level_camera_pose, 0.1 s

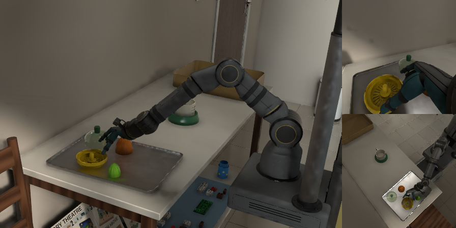R -203 712 1400, -65 74 -17, -25 0 97, 61, tips 13 -10 103, 13 89 104, 5 37 64. Base. Camera 782, 2 38 92, 100 -6 0
R449678600435574483475500597061t500500500i500500500m500500500 B500500500

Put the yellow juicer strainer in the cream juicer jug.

R448679600435574483475500597054t500505501i500490501m500500498
